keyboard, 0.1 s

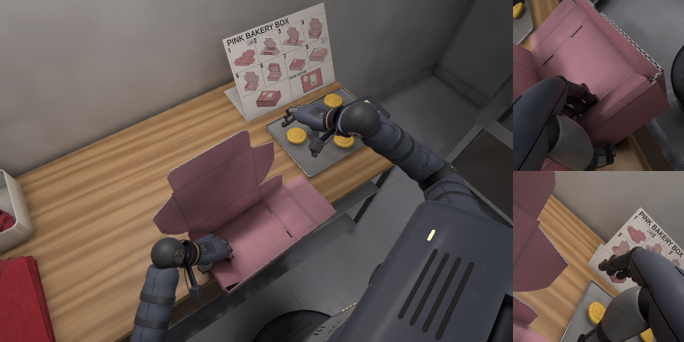R 113 673 534, -11 99 13, -63 -17 75, 96, tips 15 -12 123, 20 104 125, 4 106 126, -13 107 121, -28 104 102. L -117 905 262, -7 100 -5, -85 -9 -52, 39, tips 15 -21 124, 21 -79 125, 4 -71 125, -13 -75 122, -27 -79 109. Base. Camera 1728, 0 84 54, 100 0 0

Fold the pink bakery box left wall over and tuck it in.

L> a1 r1 s1 x22 thumb 0 -4 -2 index 0 2 0 middle 0 2 0 little 0 -2 -1
